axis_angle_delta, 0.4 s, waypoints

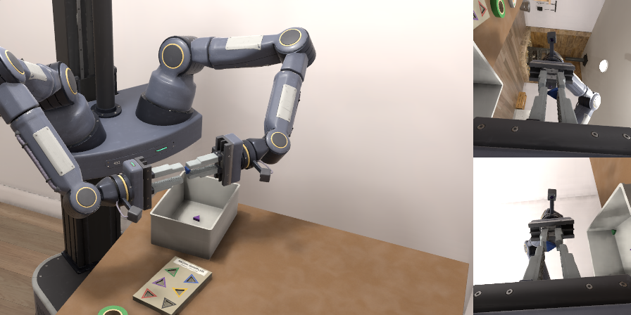R 505 -103 201, 8 100 0, 0 0 -100, 23. L 508 -65 202, -8 -100 0, 0 0 100, 15. Camera 1614 -836 1077, -66 54 -53, 60 80 6

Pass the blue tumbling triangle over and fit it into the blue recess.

right position: 0.3 1.8 0.1; rotation: -1.00 0.05 -0.07 0.2
left position: 0.0 0.0 0.0; rotation: 0.44 -0.89 -0.12 0.1; gripper: 0.0
